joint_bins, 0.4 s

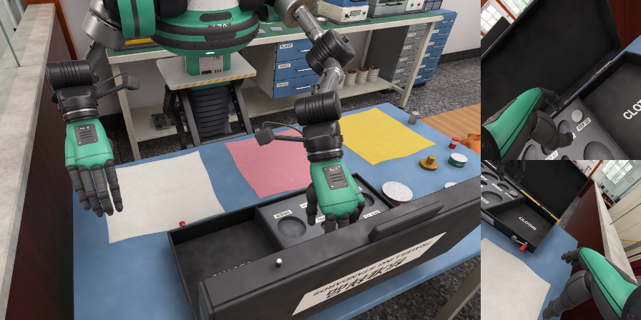R joints -6 35 20 131 38 -86 9, 409 -347 129, 0 1 -100, 100 0 0, 96, tips 15 -12 123, 21 106 124, 4 106 125, -13 107 122, -28 104 102. L joints 68 6 -62 60 31 -66 41, 655 -20 103, 1 0 -100, -99 14 -1, 52, tips 15 -13 125, 24 -80 126, 6 -80 125, -10 -41 66, -21 -40 59. Torso joints 281. Base. Camera 925 -301 546, -72 33 -61, 41 91 1

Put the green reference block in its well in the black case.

128 128 128 128 128 128 128 255 128 128 128 128 128 128 128 128 128 128 128 128 128 128 128 115 162 136 170 126 113 138 137 128 128 128 128 128 128 128 128 128 128 128 128 128 128 128 128 128 128 128
